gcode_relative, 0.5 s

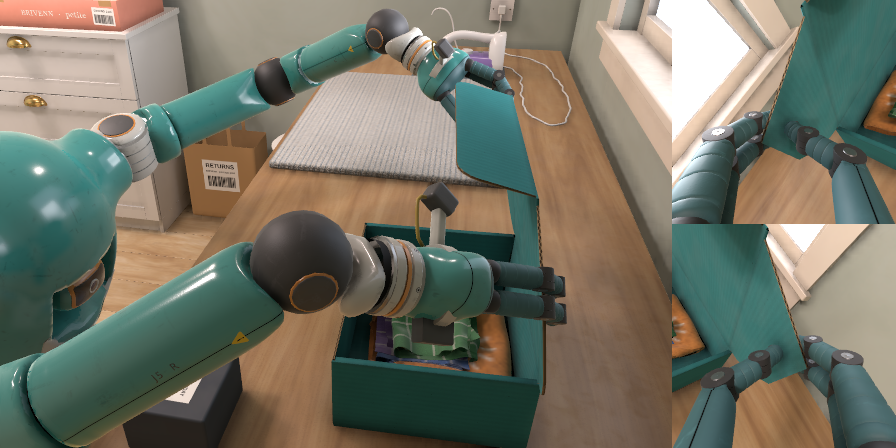R 804 -204 1047, 77 49 -41, 63 -48 61, 1, tips 0 -10 144, 12 9 146, -12 9 146. L 771 257 1047, 83 -38 -40, -55 -57 -61, 2, tips 0 9 144, 12 -10 146, -12 -10 146. Base. Camera 726 -640 1382, -20 83 -53, 97 23 0

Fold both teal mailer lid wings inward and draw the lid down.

T1 G91 G1 X-1.9 Y0.0 Z-0.4 A0.0 B0.1 C-1.2 S0.0
T2 G91 G1 X-1.7 Y-0.3 Z-0.3 A0.1 B-0.4 C1.5 S0.0
